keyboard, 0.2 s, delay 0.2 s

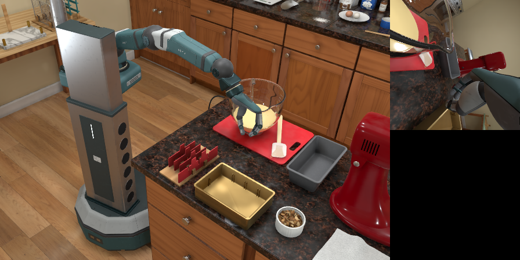R 193 845 1117, -11 89 -44, 97 0 -24, 14, tips 15 33 124, 21 61 125, 4 61 125. Base. Camera 1915, 1 60 80, 100 -1 0

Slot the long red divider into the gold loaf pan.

> x1 B 53 -2 -5.5
